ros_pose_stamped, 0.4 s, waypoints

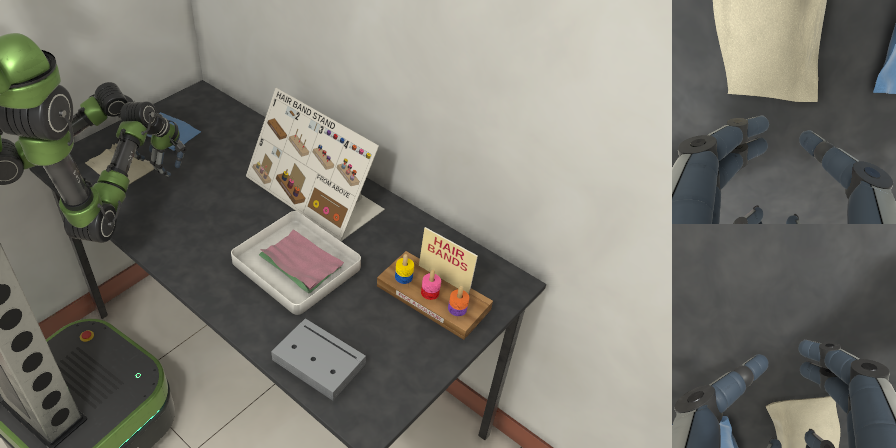R 502 -60 878, -2 0 -100, -100 5 2, 29, tips 0 -24 146, 12 22 147, -12 22 147. L 508 62 877, -1 0 -100, 100 -4 -1, 29, tips 0 24 146, 12 -23 147, -12 -23 147. Base. Camera -505 -1478 2214, 57 45 -69, 61 -79 0
right_pose: {position: {x: 0.5024, y: -0.0605, z: 0.8779}, orientation: {x: 0.690, y: -0.724, z: -0.007, w: 0.006}}
right_gripper: {position: 0.0293}
right_thumb: {thumb_x: 0.0000, thumb_y: -0.0240, thumb_z: 0.1457}
right_index: {index_x: 0.0115, index_y: 0.0224, index_z: 0.1469}
right_middle: {middle_x: -0.0115, middle_y: 0.0224, middle_z: 0.1466}
left_pose: {position: {x: 0.5080, y: 0.0623, z: 0.8773}, orientation: {x: -0.720, y: -0.694, z: 0.007, w: 0.003}}
left_gripper: {position: 0.0293}
left_thumb: {thumb_x: 0.0000, thumb_y: 0.0236, thumb_z: 0.1456}
left_index: {index_x: 0.0115, index_y: -0.0229, index_z: 0.1469}
left_middle: {middle_x: -0.0115, middle_y: -0.0227, middle_z: 0.1466}
base: {forward: 0.0000, left: 0.0000, turn_left: 0.000}

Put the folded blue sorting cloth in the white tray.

right_pose: {position: {x: 0.5022, y: -0.0608, z: 0.8778}, orientation: {x: 0.690, y: -0.724, z: -0.007, w: 0.008}}
right_gripper: {position: 0.0294}
right_thumb: {thumb_x: 0.0000, thumb_y: -0.0234, thumb_z: 0.1457}
right_index: {index_x: 0.0115, index_y: 0.0225, index_z: 0.1468}
right_middle: {middle_x: -0.0115, middle_y: 0.0216, middle_z: 0.1465}
left_pose: {position: {x: 0.5075, y: 0.0618, z: 0.8773}, orientation: {x: -0.721, y: -0.693, z: 0.009, w: 0.008}}
left_gripper: {position: 0.0292}
left_thumb: {thumb_x: 0.0000, thumb_y: 0.0237, thumb_z: 0.1455}
left_index: {index_x: 0.0115, index_y: -0.0230, index_z: 0.1469}
left_middle: {middle_x: -0.0115, middle_y: -0.0231, middle_z: 0.1466}
base: {forward: -0.0025, left: 0.0664, turn_left: 0.009}
